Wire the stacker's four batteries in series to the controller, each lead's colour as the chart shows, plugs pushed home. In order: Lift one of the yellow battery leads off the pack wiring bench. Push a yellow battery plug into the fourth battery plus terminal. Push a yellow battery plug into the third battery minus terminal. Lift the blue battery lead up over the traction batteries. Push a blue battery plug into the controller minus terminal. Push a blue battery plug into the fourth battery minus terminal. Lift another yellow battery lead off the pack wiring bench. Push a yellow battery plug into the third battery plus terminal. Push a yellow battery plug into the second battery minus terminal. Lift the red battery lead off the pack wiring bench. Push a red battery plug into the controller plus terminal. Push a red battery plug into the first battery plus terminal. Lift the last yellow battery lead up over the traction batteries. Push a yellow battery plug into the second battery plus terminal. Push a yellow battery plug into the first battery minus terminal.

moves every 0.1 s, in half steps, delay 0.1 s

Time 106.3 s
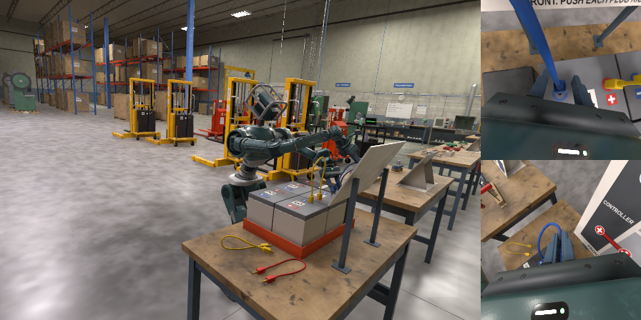C512 R656563588572566521528500404006e549554595 L633603586525578443409500460042e637583686

hold
hold
hold
L500500502
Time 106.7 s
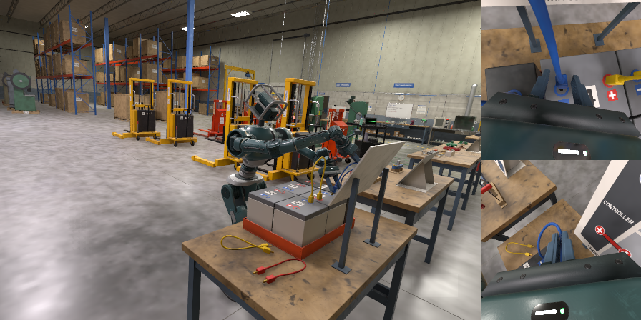C512 R656563588572566521528500404006e549554595 L632603588525578443409500460042e638584688

hold
hold
R500500500
hold
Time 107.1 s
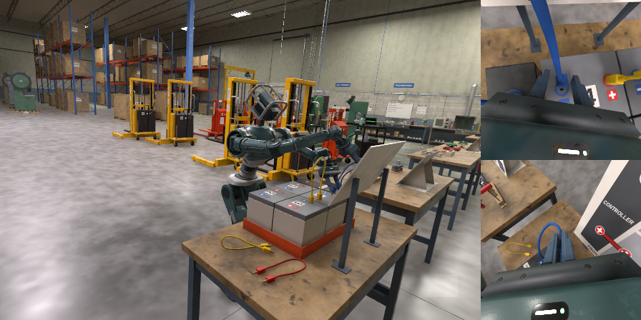C512 R656563588572566521528500404006e549554595 L632603588525578443409500460042e638584688

hold
hold
hold
R498500500 L500500500500500500460
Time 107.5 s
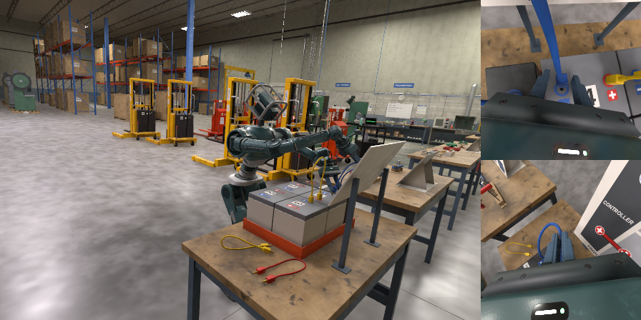C512 R656563588572566521528500404006e549554595 L632603588525578443409500460042e638584688

R494500501 L500500500500500500460
R488502500 L500500500500500500460
R482504499 L500500500500500500467
R480506500 L500504500
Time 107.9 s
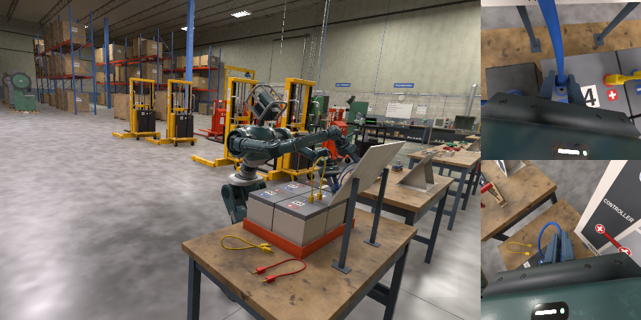C512 R654563588572566521528500404006e547555594 L632603588525578443409500460020e638584688

R480506502
R488504502 L500506500
hold
R500502502
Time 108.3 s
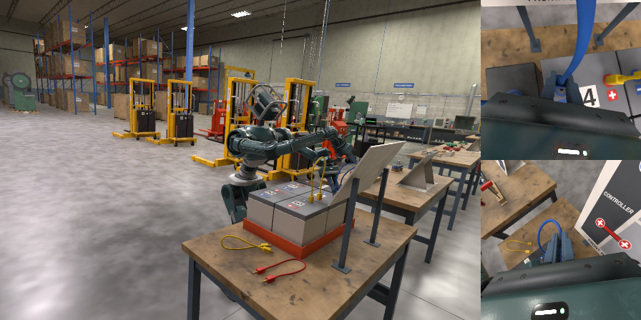C512 R651564588573566521528500404006e543557591 L632603588525578443409500460019e638584688

hold
R496502501 L500504500
R481502506 L498500500500500500500e505492503
R466502513 L496494501498500498500e505494503
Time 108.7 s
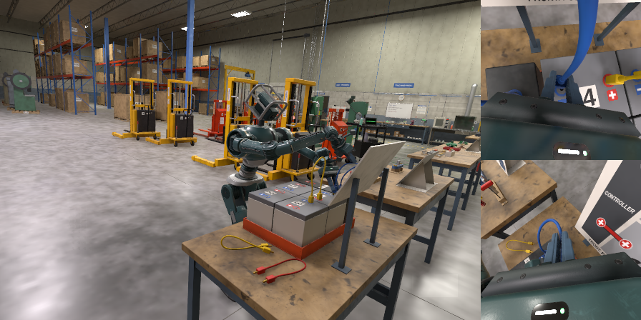C512 R650564589572566521528500404006e543557591 L632603588525578443409500460019e638584688

R457504518e456510472 L487490505489500496500
R455504519e456508474 L479490508484500493500
R455504519e459510475 L485498507489500496500
R457504518e459510479 L494504503496500499500
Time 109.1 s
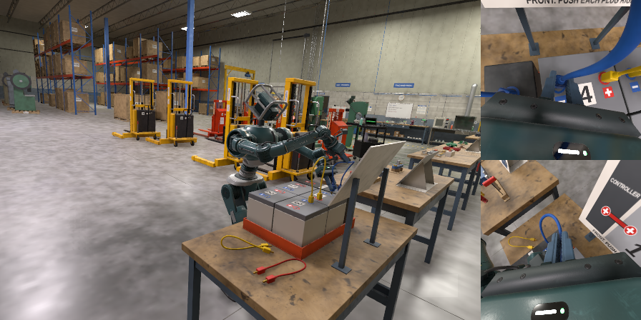C512 R641564592573566520527500404006e534559585 L629602589528572437409500460019e640585690

R457504518 L500510500
R459504518 L500516500
R476502511
R493502503
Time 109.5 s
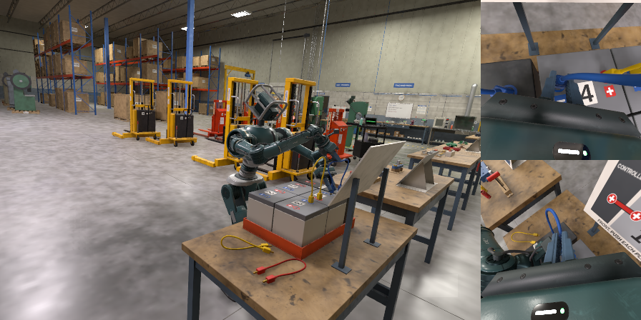C512 R632565596573566521527500404006e526561581 L629604589529572436409501459019e640586691

R500504500
hold
L500502500
hold
R500502500500500500540 L500504500
R500500500500500500540 L502518498
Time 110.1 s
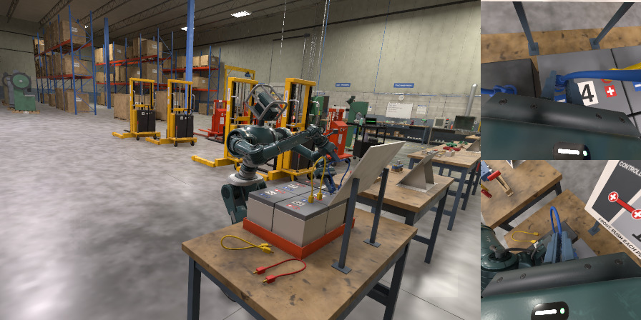C512 R632565596572566521528500404006e525562581 L629604589529572436409501459019e640587691

R500500500500500500540 L501530496
R502502498500500502540 L502536491
R502502498500500502540 L504536491
R499502496500500502540 L504536491
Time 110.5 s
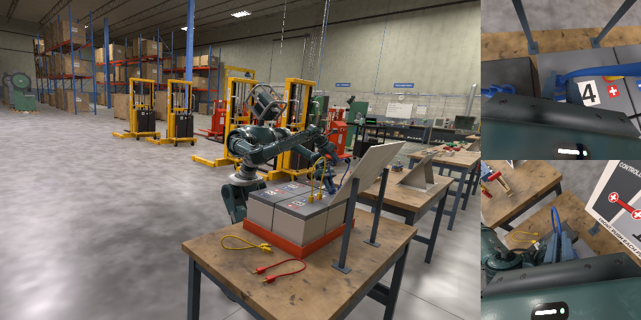C512 R631565597573566521528500404006e525562581 L629606589529571436409500459019e639588691

R491496494500500500540
R477486488500500500540 L502516498
R464478482500500500540 L500504500
R454472482 L498498500
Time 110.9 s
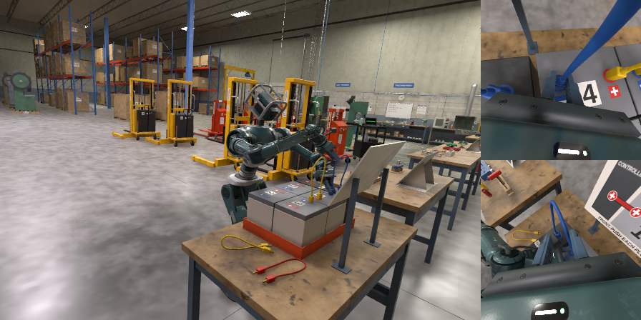C512 R629564596572566521528500404038e523561580 L629607589529571436409500459019e639589692

R451470487 L498496500
R466480492 L498494500
R487492496
hold
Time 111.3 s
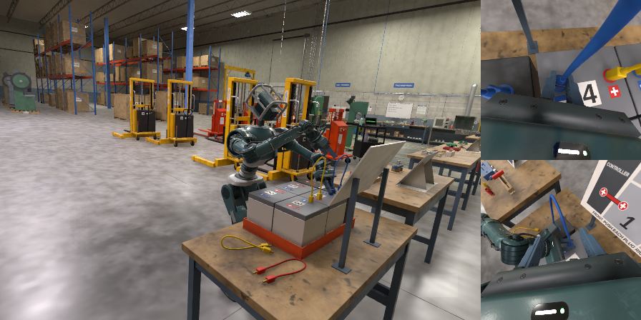C512 R620558593572566520527500404069e516560578 L629607589529572436409500459019e639588692

hold
R482488501500502500500 L498496500500500500526
R460476503500504500500
R440464505500506500500
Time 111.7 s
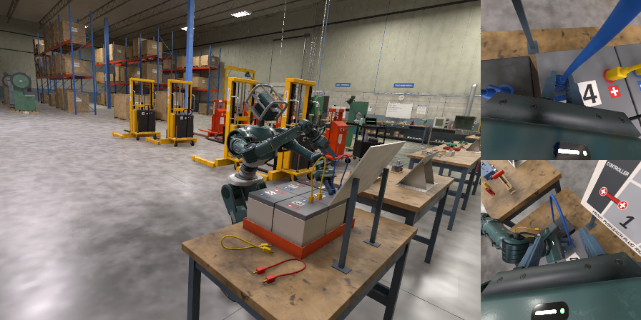C512 R619557593572566520527500404069e515560578 L629607589528572436409500459020e639588692

R432460505500506500500 L499498504
R427456503500506500500 L495484517
R427456503502506500500e442478497 L488466535
R438464504500506500500e453482499 L480450555
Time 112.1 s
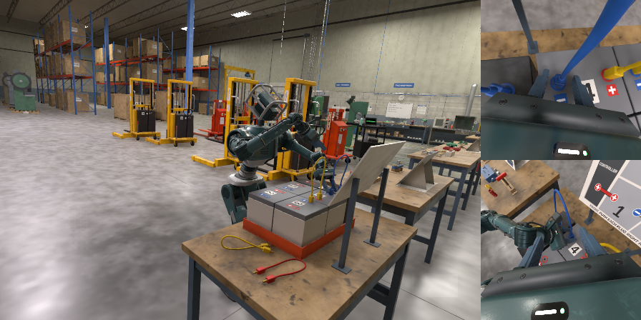C512 R605549593573566517523500403069e504557576 L628605590528572436409500459045e640588692

R452472505500504500500e465488500 L476446570500498500500
R474486503 L483468583502496502500
R492494500 L497492594502496502500e529502558
L522500594e536502581
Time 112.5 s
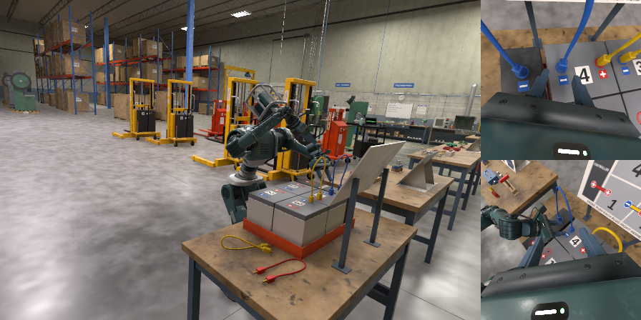C512 R594543594574565514519500402069e496554576 L624596602529571436409500459045e644586698

R502500502 L543494586500504500500
L546494571
L539496554
L524500530
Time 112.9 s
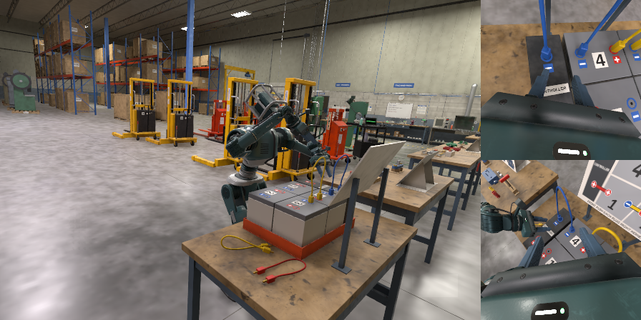C512 R594543594574566515520500402069e496554576 L631594623529571436409500459045e651586716

hold
hold
hold
hold
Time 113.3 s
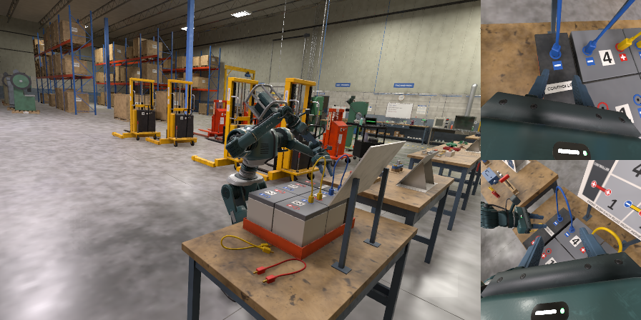C512 R594543594574566515520500402069e496554576 L633594627528572436409500460045e652586721

hold
B500498501
B499495502
B499491503
B499487504
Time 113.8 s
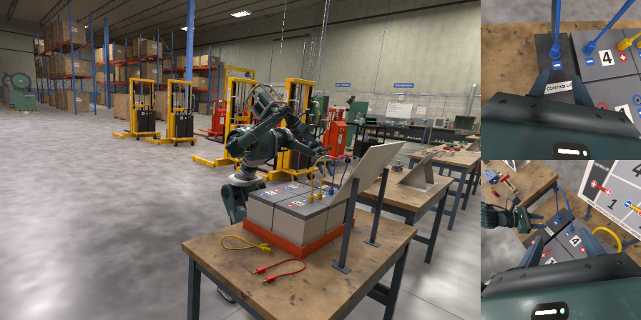C512 R594543594574566515520500402069e496554575 L633594626529572436409500459045e651586721

B499483506
B498480507
B497477508
B497474509
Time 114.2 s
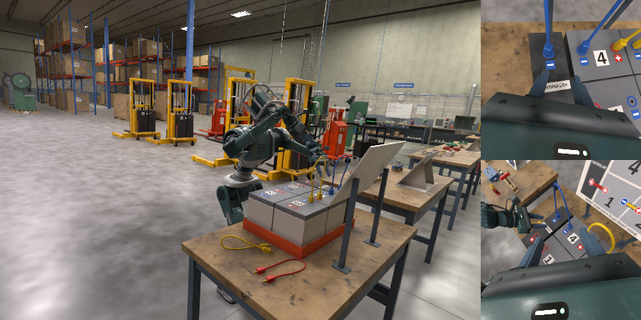C512 R590543590574566516522500402069e493554570 L628594623530572437410500457045e645586719

B497471510
B497468511
B497466511
B497465512
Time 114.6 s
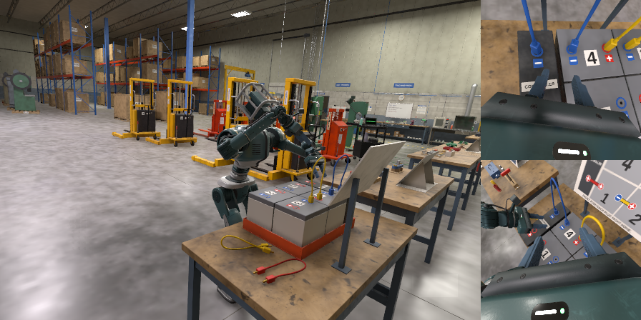C512 R583543584573566519525500403069e487554562 L620594618532572438411500455045e635586714

B497464513
B496462513
B496461513
B496461514
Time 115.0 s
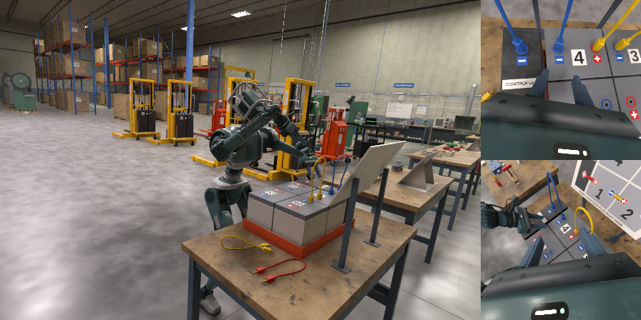C512 R575543576572566521528500404069e480554550 L611594612534572439413500451045e623586708

B497461514
B497461513
B497462513
B496463513
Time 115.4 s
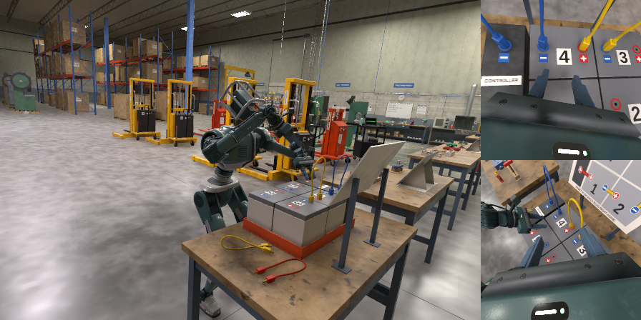C512 R567543567571566524532500405069e473554538 L602594604537572441415500448045e609586701

B496464513
B497466512
B497468511
L500500500 B497471510
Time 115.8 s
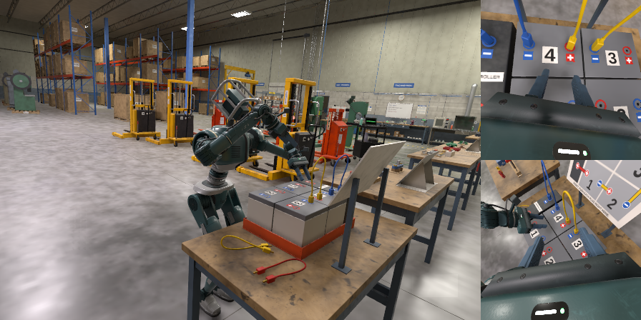C512 R560543559570566527536500407069e467554526 L593594598539572442417500445045e597586695

B497474509
B498476508
B498479507
B498483506
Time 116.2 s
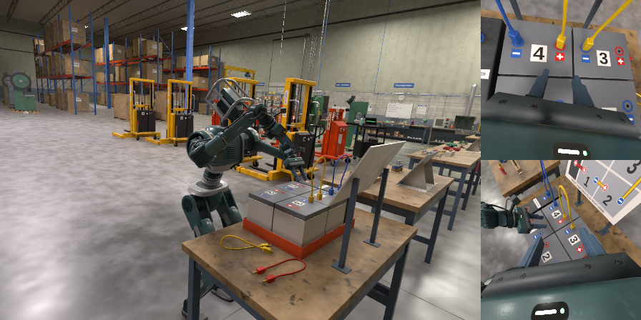C512 R555543553570566529538500408069e463554517 L587594592540572443418500442045e588586689

B499487505
B499490503
B499494502
hold
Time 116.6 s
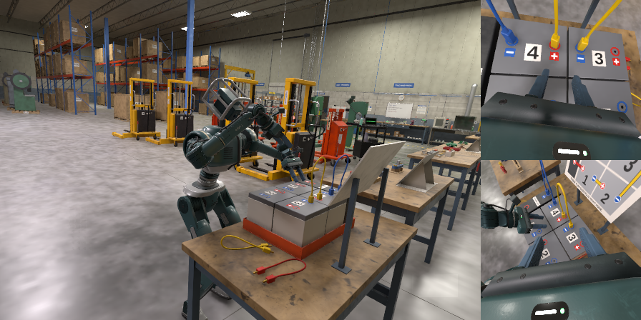C512 R553543550569566530539500408069e461554512 L584594590541572444419500441045e583586686

hold
hold
hold
hold
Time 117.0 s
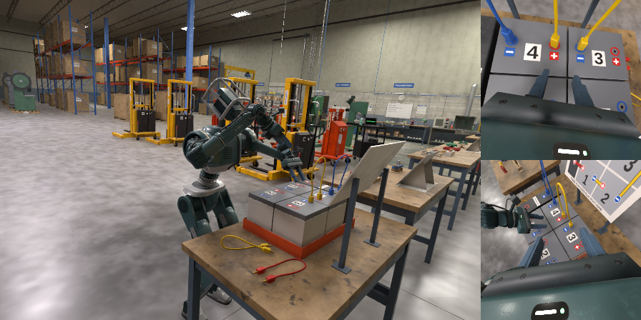C512 R553543550569566530539500408069e461554512 L584594590541572444419500441045e583586686

hold
hold
R508522488498498502480 L513498524500494500491
R516546475499496504500 L528494552500488500500
R526570463497494507500 L541492576500484502500
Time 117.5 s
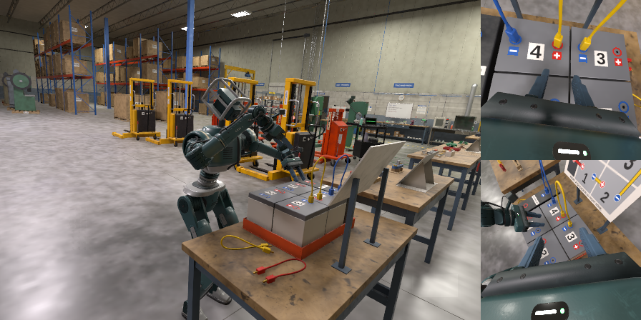C512 R553544549569566530540500408069e461555512 L585594592542572444420501440045e583585687

R528582456496492509500 L547492589502480502500
R530588454496492509500 L552490594502478502500
R532588453496492509500 L555492596502478502500
R532588453494492509500 L559498595500476502500
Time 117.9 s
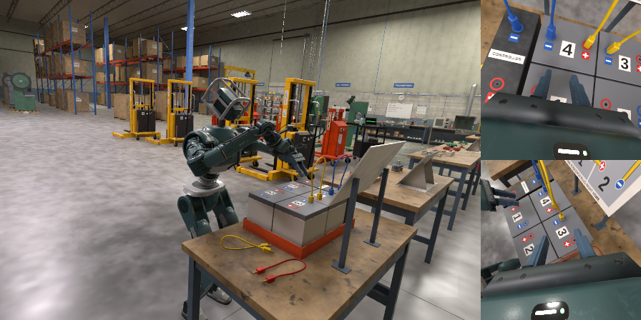C512 R560563539562571532546500411049e462562512 L596592612550573452430500428036e581583704

R530584456494492509500e515520505 L562502592500476502500
R525574461495492507500 L567506587502476502500
R518556468497494505500 L572512582502474502500
R511532482 L576518579502474502500e473472552
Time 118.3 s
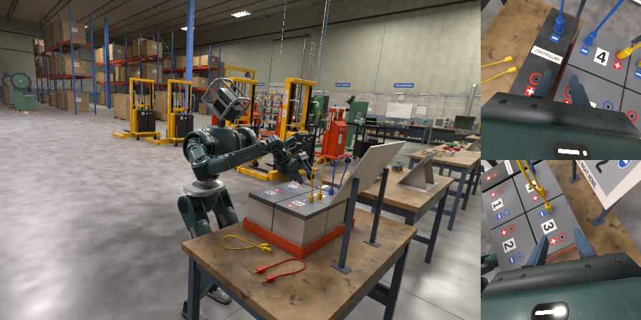C512 R566580530556576534551500414049e466567513 L610592631556574462444500417036e574578721

L578520577502474502500
L579522573500474502500
L580526568500474502500
L582530566502474500500
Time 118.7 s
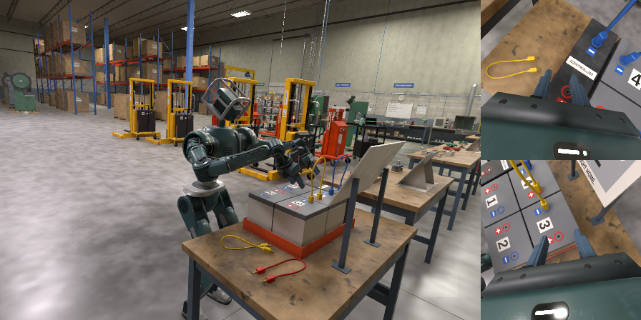C512 R567583529555576533552500414049e467568513 L627597647561575474461500408036e569573730

L582532566502474500500
L580536566500474502500
L576540567500472502500
L566544571502470502500
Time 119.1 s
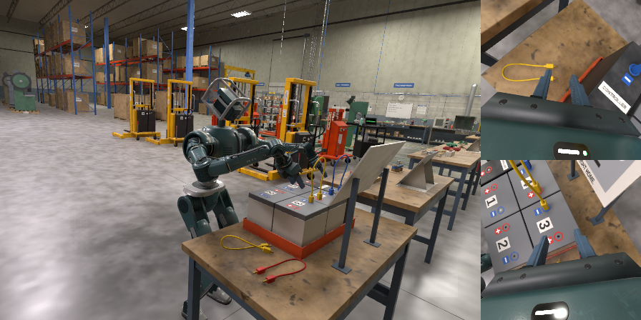C512 R567582529555576533552500414049e467568513 L644604662564576487480500402036e568574731

L559548574502468500500
L547556579500466500500
L534562583500466500500
L518566582500464500500
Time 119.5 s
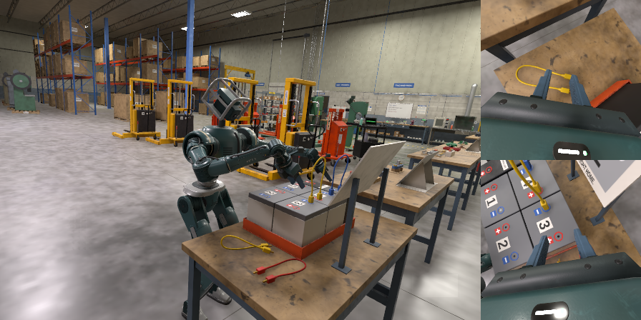C512 R567582529555576533552500414049e467568513 L656615678564577503504500400036e568576731

L501568583500464500500
L487570580500464500500
L476570580500464500500
L470572577500466498500
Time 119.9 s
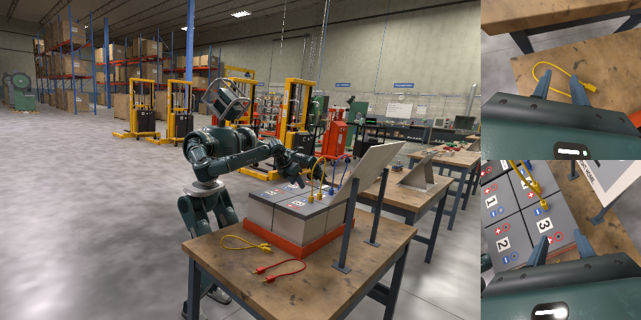C512 R567582529555576533552500414049e467568513 L656628694561577517527500404036e566578733

L469570575502468498500
L471560564502472500500e493498507
L479546549500478500500
L489524527500488500500
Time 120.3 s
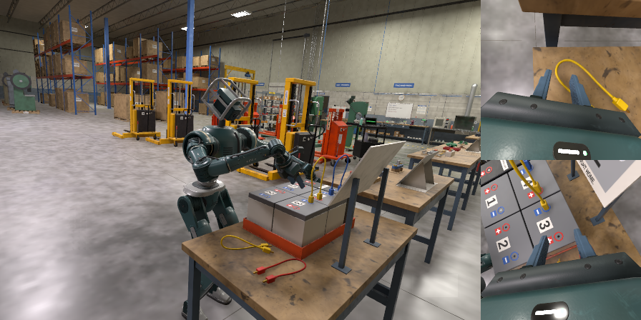C512 R567582529555576533552500414049e467568513 L649644711555576533551500414036e563578736

hold
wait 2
L500500500
L502504500
L515516503
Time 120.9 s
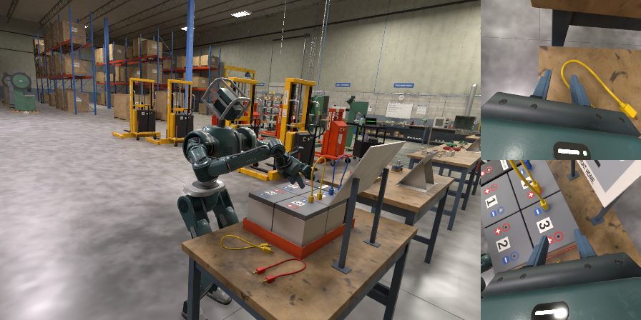C512 R567583529555576533552500414049e467568513 L648646713554577535554500416036e563578736

L528530507
L534538510500502500500
L534538510500504500500
L526538507
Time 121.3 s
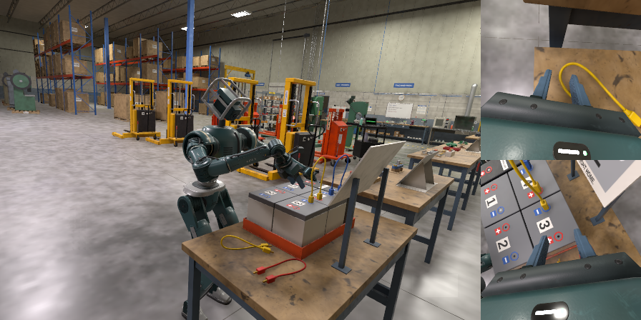C512 R567583529555576533552500414049e467568513 L653652714554577534554500416036e564583733

L513536504
L504530501
L500522502
hold
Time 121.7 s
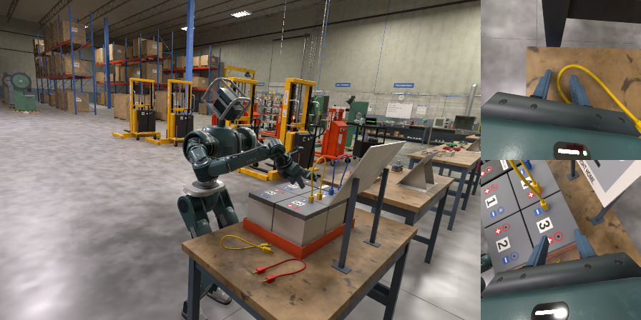C512 R567582529555576533552500414049e467568513 L657659715555577534553500415036e566588728

L500502500
hold
hold
L500502500500500500464
L500504500
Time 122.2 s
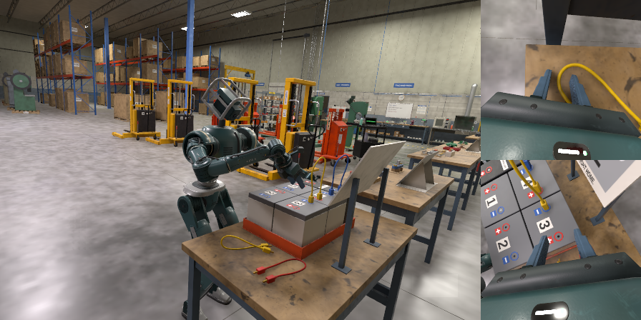C512 R567582529555576533552500414049e467568513 L657661715555577534553500415036e566588728

hold
hold
hold
hold
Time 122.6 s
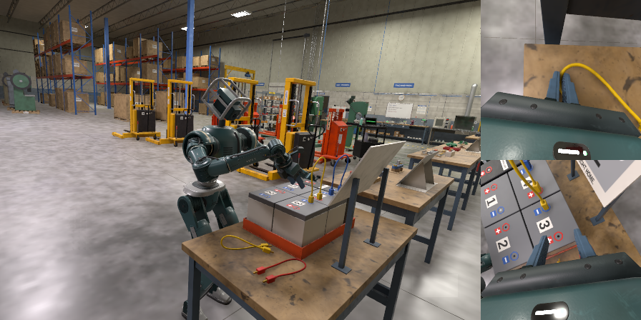C512 R567582529555576533552500414049e467568513 L657661715555576533553499415006e566589728

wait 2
L500500500
L500494498
L502482491
L504468487
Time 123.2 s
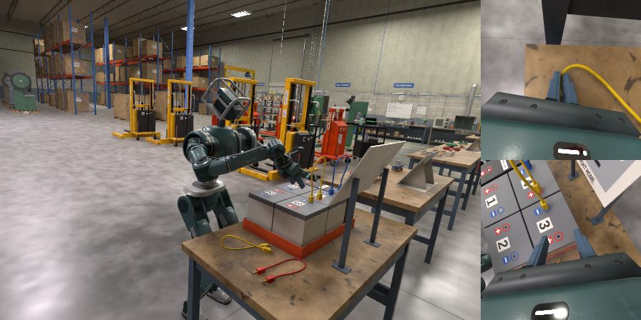C512 R567583529555576533552500414049e467568513 L657661715555577534553500415006e566589728

L505458481
L506450477
L507440470
L507432464
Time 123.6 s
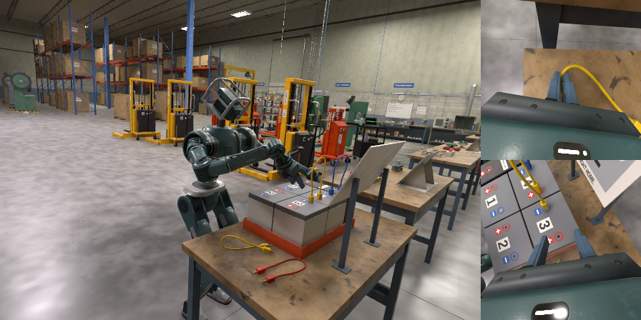C512 R567582529555576533552500414049e467568513 L658652711555577534553500415006e566586729

L510426453
L512422445
L512420437
L513422430502500498500e529496460
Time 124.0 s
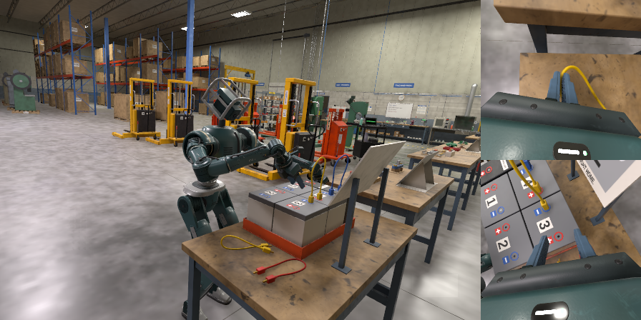C512 R567582529555576533552500414049e467568513 L660636702555577534552500415006e569584726

L516426424e533496449
L515432418e537496438
L516436413
L516438412502498498500
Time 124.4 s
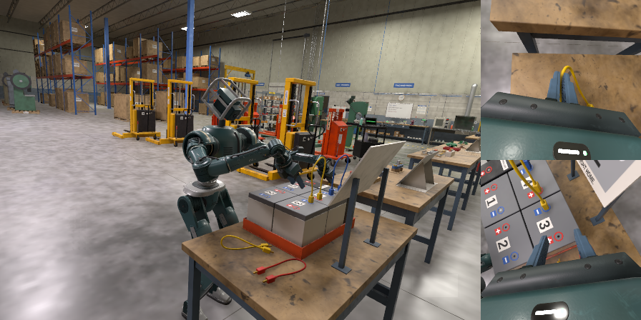C512 R567582529555576533552500414049e467568513 L663621686555576534552500415006e576583716

L515436416
L511434421
L509428429500502498500
L507424438500504498500
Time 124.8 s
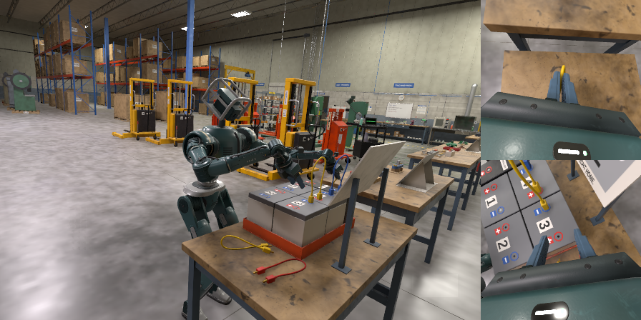C512 R567582529555577533552500414049e467568513 L666607668555576535553500415006e582580700

L501418451500506500500
L497412460500508500500
L494404471500512498500e509454484
L490400479500516500500e507450495
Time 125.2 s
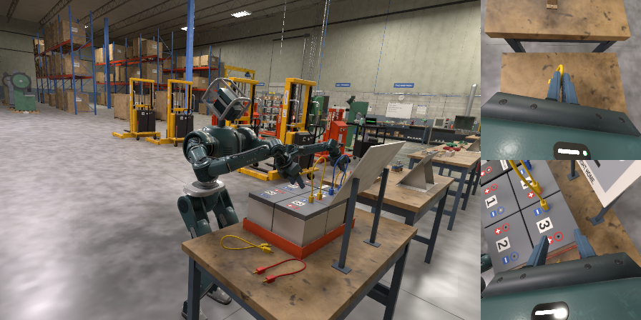C512 R567583529555576533552500414049e467568513 L666592657557576533550500413006e586573690

L484398489500522500500
L478398492500526500500
L472402493500528500500
L466406490500530500500
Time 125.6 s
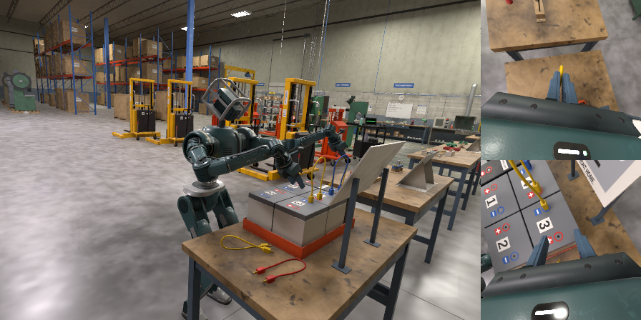C512 R567582529555576533552500414049e467568513 L663568653562575523535500406006e587564690

L456412484500532500500
L449416479500534502500
L442424472500534502500
L440436471500530500500e498472502
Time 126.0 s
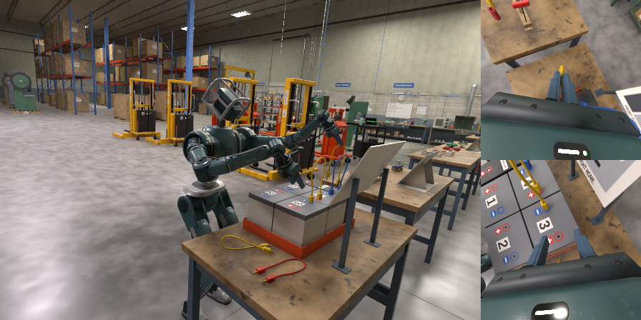C512 R567582529555576533552500414049e467568513 L654548650566575507511500401006e586557693

L460462481500518500500e498484502
L487488494e499490504
Le500498500
hold
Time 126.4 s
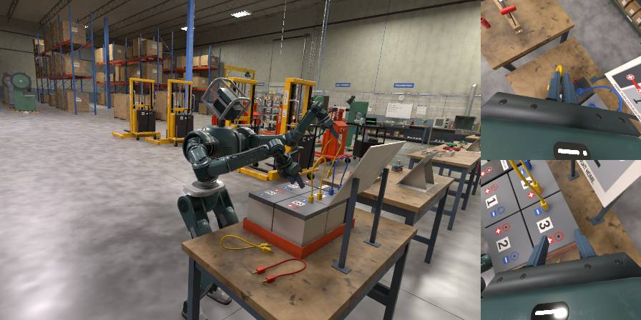C512 R567582529555576533552500414049e467568513 L645539646566575498497500400006e586553693

hold
hold
hold
hold
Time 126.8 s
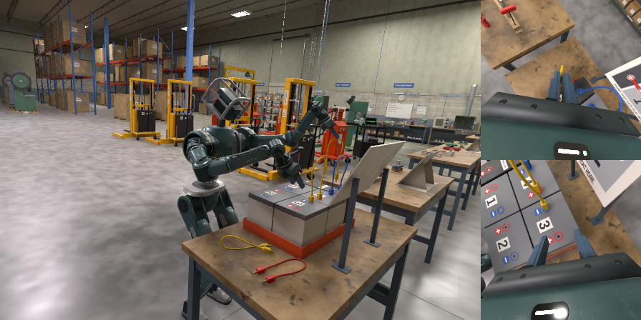C512 R567583529555576533552500414049e467568513 L645540646566575498497500400006e586553693

L466478480500512500500e496478511
L432458462500524500500e493456516
L412452452500528500500e489446516
L409460448498526502500e488448510
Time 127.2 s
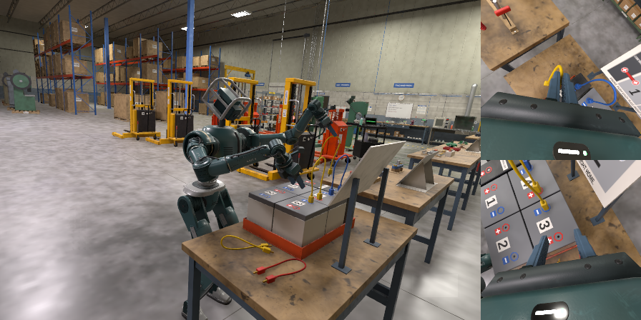C512 R567582529555576533552500414049e467568513 L639535642566574493489500401006e585549695

L410468444498524502500e487448505
L407472440500522502500e486446499
L407478438500522502500e483444495
L409480436498522500500e480444494
